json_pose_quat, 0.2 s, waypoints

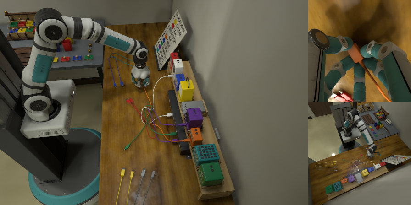R 552 180 25, 0 2 -100, 30 -95 -2, 20, tips 0 -29 145, 14 -3 146, 7 10 144, -7 10 144, -14 -3 146. Base. Camera 513 -667 906, 8 62 -78, 99 -12 1
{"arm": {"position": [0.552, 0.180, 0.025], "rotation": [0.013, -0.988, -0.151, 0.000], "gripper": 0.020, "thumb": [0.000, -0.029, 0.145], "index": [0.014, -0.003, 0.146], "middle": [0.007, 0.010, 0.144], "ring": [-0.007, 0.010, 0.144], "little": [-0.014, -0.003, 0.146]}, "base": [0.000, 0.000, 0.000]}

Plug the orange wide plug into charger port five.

{"arm": {"position": [0.552, 0.180, 0.034], "rotation": [0.013, -0.989, -0.151, 0.002], "gripper": 0.005, "thumb": [0.000, -0.025, 0.144], "index": [0.004, -0.001, 0.141], "middle": [0.004, 0.006, 0.142], "ring": [-0.004, 0.006, 0.142], "little": [-0.004, -0.001, 0.141]}}
